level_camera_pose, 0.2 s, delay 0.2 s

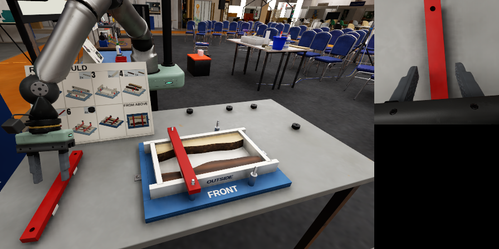R -345 372 318, 7 89 -44, -99 0 -15, 54. Base. Camera 437, 1 53 85, 100 -3 0
R414593330507589456401500485054 B500500500

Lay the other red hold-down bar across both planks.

R414600330
